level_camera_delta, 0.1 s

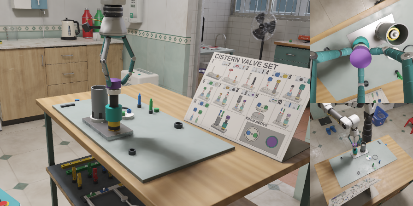R -126 243 962, 0 100 0, 32 0 95, 44, tips 0 -29 198, 23 14 199, -26 14 199. Base. Camera 1240, 1 31 95, 100 -3 0

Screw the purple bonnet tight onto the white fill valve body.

R500500499500449500502t500499500i501501500m500500500 B500500500
